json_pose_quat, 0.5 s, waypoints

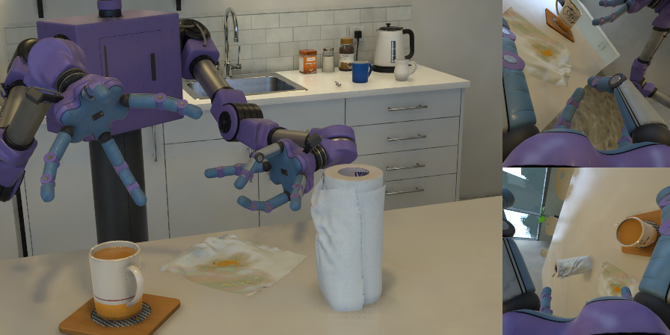R 785 -546 1282, 87 -12 -47, -37 48 -80, 195, tips 0 -137 159, 137 0 162, 0 137 162, -137 0 162. L 704 -198 1116, -14 -97 -17, -3 -17 98, 15, tips 0 17 179, 145 0 159, 0 -18 179, -146 0 158. Camera 1782 -1286 1633, -67 69 -29, 72 69 -2
{"right": {"position": [0.785, -0.546, 1.282], "rotation": [0.411, -0.410, 0.754, -0.306], "gripper": 0.195, "thumb": [0.000, -0.137, 0.159], "index": [0.137, 0.000, 0.162], "middle": [0.000, 0.137, 0.162], "ring": [-0.137, 0.000, 0.162]}, "left": {"position": [0.704, -0.198, 1.116], "rotation": [0.641, 0.764, -0.059, -0.043], "gripper": 0.015, "thumb": [0.000, 0.017, 0.179], "index": [0.145, 0.000, 0.159], "middle": [0.000, -0.018, 0.179], "ring": [-0.146, 0.000, 0.158]}}

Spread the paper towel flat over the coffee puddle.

{"right": {"position": [0.679, -0.576, 1.263], "rotation": [0.393, -0.429, 0.788, -0.200], "index": [0.138, 0.000, 0.161], "middle": [0.000, 0.138, 0.161], "ring": [-0.138, 0.000, 0.162]}, "left": {"position": [0.701, -0.123, 1.143], "rotation": [0.616, 0.787, -0.043, -0.010], "index": [0.146, 0.000, 0.157], "middle": [0.000, -0.017, 0.179], "ring": [-0.146, 0.000, 0.157]}}
